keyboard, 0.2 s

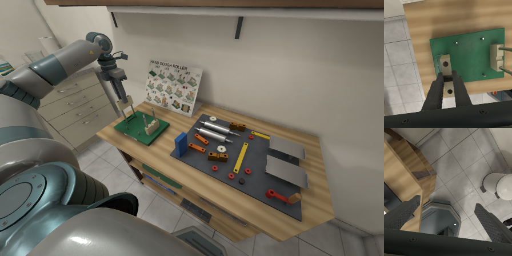R 560 361 9, 0 100 0, 29 0 -96, 128. L -370 373 600, -1 100 0, 87 0 -48, 20. Base. Head 29 44. Camera 546, 0 70 72, 100 0 0

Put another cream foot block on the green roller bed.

L> f27 x20
